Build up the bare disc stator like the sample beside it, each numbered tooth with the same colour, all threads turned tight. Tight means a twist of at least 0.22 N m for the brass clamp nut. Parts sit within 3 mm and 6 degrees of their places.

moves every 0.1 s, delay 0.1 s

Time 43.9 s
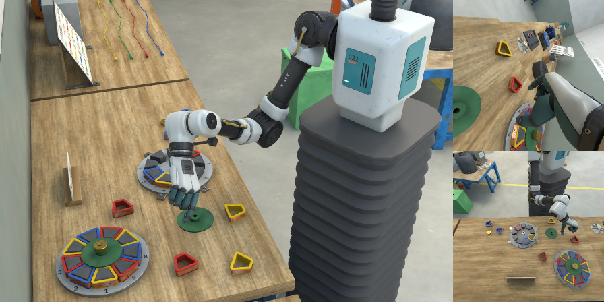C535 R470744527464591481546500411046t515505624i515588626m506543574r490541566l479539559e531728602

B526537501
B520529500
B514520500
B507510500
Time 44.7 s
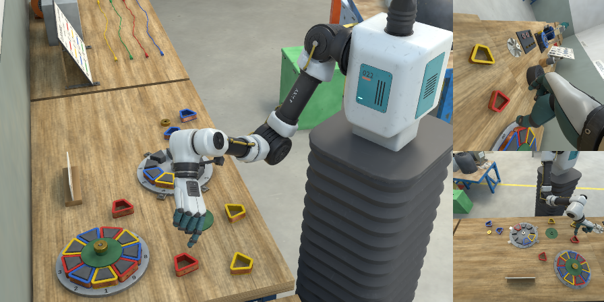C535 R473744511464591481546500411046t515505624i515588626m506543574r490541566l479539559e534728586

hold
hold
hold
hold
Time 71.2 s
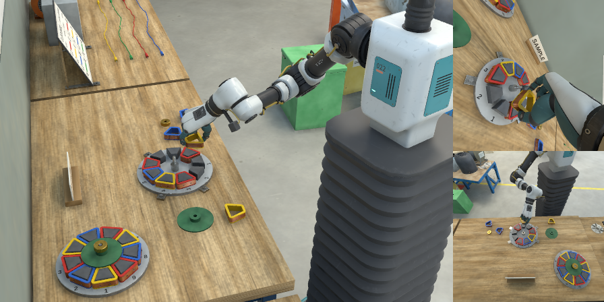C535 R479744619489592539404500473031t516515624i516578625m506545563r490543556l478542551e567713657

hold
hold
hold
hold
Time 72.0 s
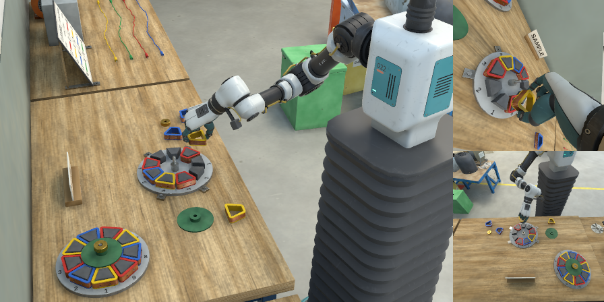C535 R479744620490592539403500474031t517515624i516578625m506545563r490543556l478542551e568713658

R499515498
R499530498500499500500
R500539498
R500536498
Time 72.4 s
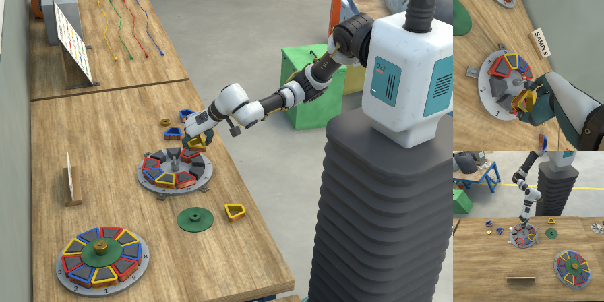C535 R478754620490592539404501473031t517515624i516578625m506545563r490543556l478542551e572719652

R500524498500499500500
hold
hold
hold
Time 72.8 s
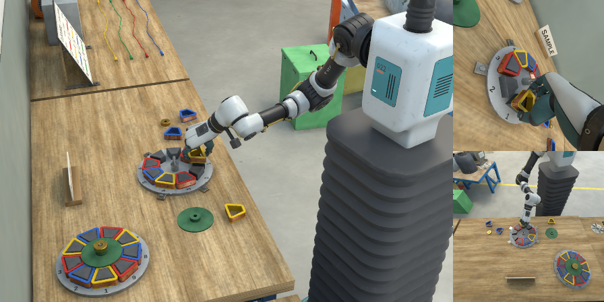C535 R478761619490592539404501472031t517515624i516577625m506545563r490543556l478542551e575722649

hold
hold
hold
R500498499
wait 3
R501500499
R501502500
R501504500
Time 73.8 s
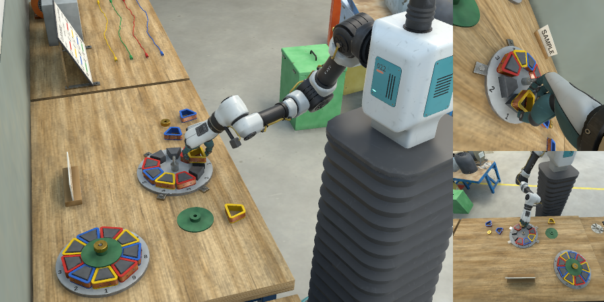C535 R478761620489592539404501472031t517515624i516577625m506545563r490543556l478542551e575722649

R500504499
R500505498
R500505499
R500499499
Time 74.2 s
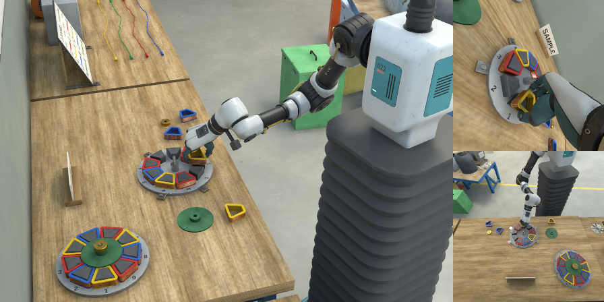C535 R478762620489592539404500472031t516515624i516577625m506545563r490543556l478542551e575723648

hold
Rt500527494
R500497499
hold
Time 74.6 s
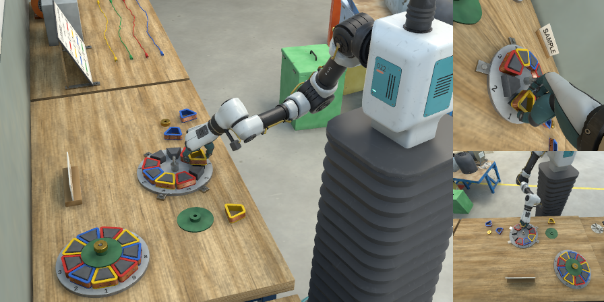C535 R478763620490592539404501473032t517514624i516577625m506545563r490543556l478542551e575723648

hold
hold
R500497498501500501500
R500495498503500502500
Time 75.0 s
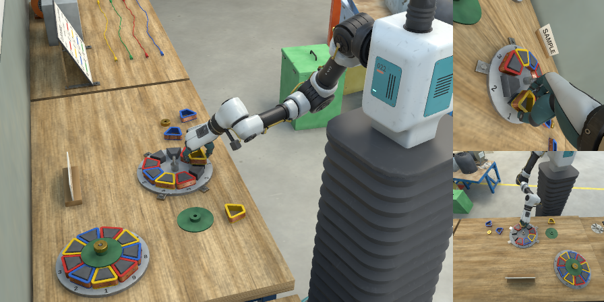C535 R478762620490592539404501473032t516514624i516577625m506545563r490543556l478542551e575722648

R500494497503500502500
R501497498502500501500
R501502498
R501505499
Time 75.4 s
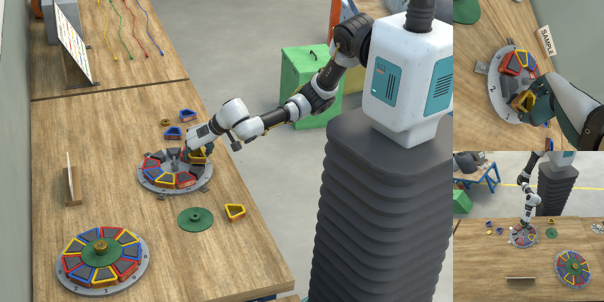C535 R478761619488590541404499473031t516515624i516577625m506545563r490543556l478542551e576724646

R500505499
R500505499
R500507499
R499506499
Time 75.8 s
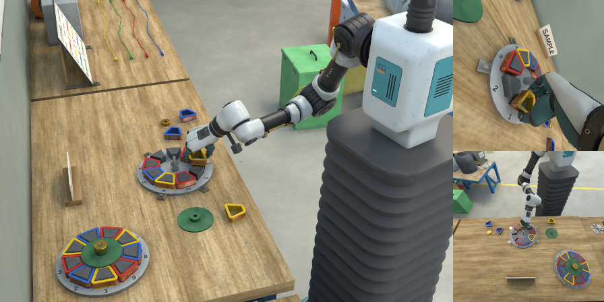C535 R478764619488590542404500473032t516514624i516577625m506545563r490543556l478542551e577725644

R500505499
R500504499
R500505499
R500505499
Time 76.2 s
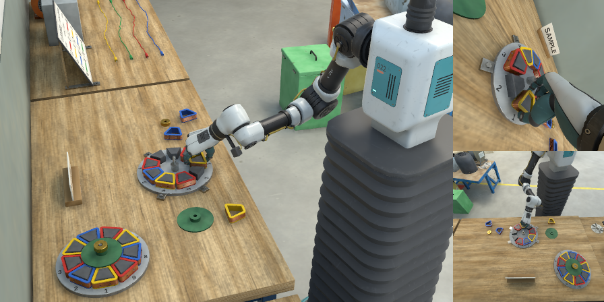C535 R478766619488590542404500473032t516514624i516577625m506545563r490543556l478542551e578726643

R500504499
hold
hold
Rt502521496i501481496
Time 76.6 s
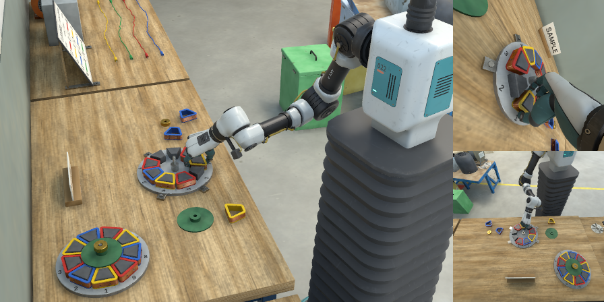C535 R478768619488590542404500473032t516514624i516577625m506545563r490543556l478542551e578726643

R500499499t500507499i500493499
R500498500t500499500i500501500
R500495499t500497500i501503500
R501481497500499501500t500495500i501505500
R504467493498498504500t500490500i500511500m500499505r500498504l500499501
R513466480493497512500t499492500i499509500m500499506r500499503l501498505
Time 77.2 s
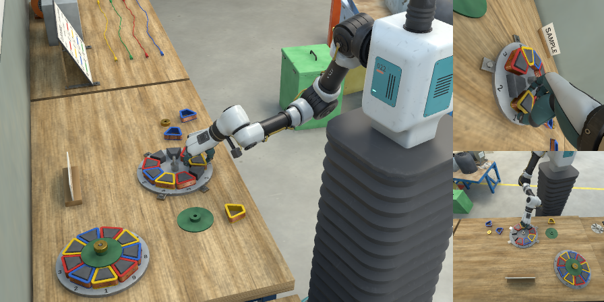C535 R478765619487590541404499472037t516511624i516580625m506545563r490543556l478542551e578725644

R522475466486495518500t500496500i499505500m500500507r500498507l500499504
R529484455477494519500m500500506r500499504l500499503
R531489451471494516500t500501500m500500505l500500502
R529495450467494507500m500499504r500500502
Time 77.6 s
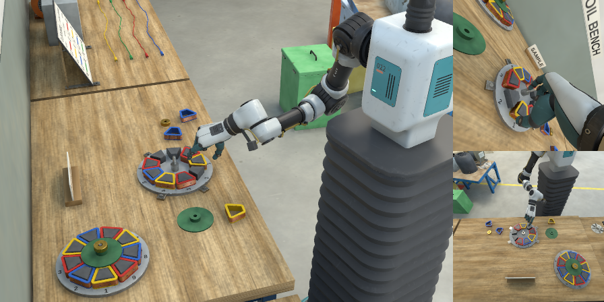C535 R486754605464591519409471469047t516504624i515588625m506544571r490541562l478540555e594725647

R527500451466493498500r500500502l500500502
R523505452469494489500t500501500m500500501r500500502
R522509454474494482500r500500502l500500502
R520511453481494477500
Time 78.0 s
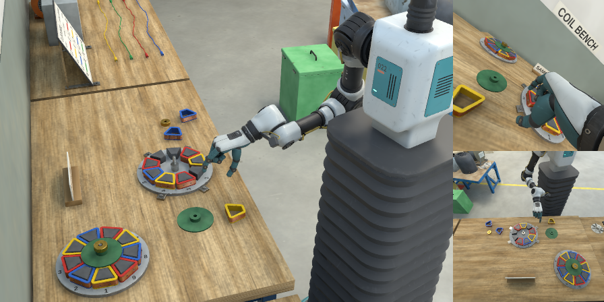C535 R497755584469592476410463478046t515505624i515588625m506543574r490541564l478540557e602727640

R520513453487494474500
R517513457493495474500r500499501l501500501
R514511464498495477500
R509506478500496486500
